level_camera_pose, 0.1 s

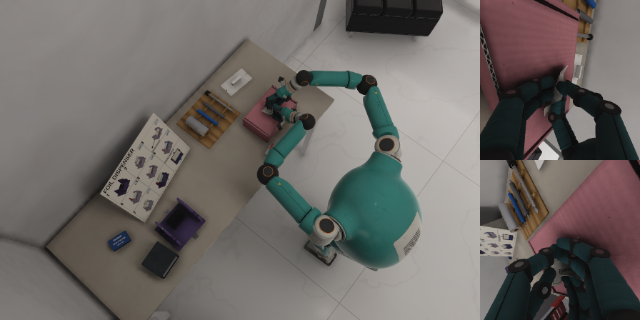R 103 1885 940, -65 73 -20, 70 68 21, 0, tips 0 -6 145, 12 3 145, -12 1 145. L 120 1874 904, -61 59 52, -46 -81 38, 16, tips 0 17 146, 12 -16 146, -12 -16 147. Base. Camera 1981, -2 94 33, 100 2 0
R526971485435573480570568521000t500500500i500500500m500500500 L530968476439559552454419538016t500500500i500500500m500500500 B500500500

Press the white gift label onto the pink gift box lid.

R526973485435573480570568521000t500502499i500503501m500501500 L531968475439559552455419538015m500502499
